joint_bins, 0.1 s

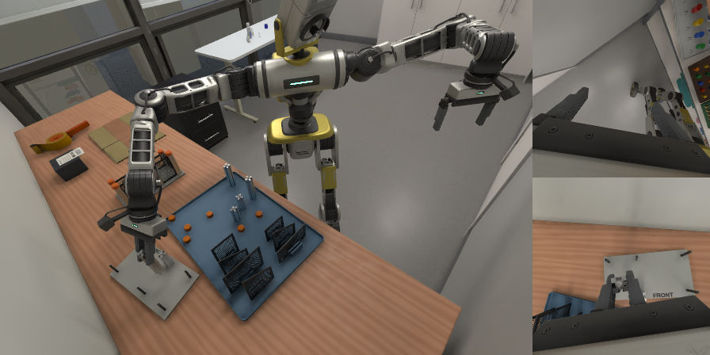R joints 106 59 -118 73 -99 56 46, 592 -475 977, 45 -22 -87, -43 -90 0, 20. L joints 39 102 -24 116 106 -100 21, 300 431 1069, 0 0 -100, 0 -100 0, 110. Torso joints 416. Base. Camera 923 -84 1551, -71 -8 -70, 2 99 -13

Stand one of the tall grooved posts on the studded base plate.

122 121 131 107 136 127 118 1 128 128 128 128 128 128 128 255 128 128 128 128
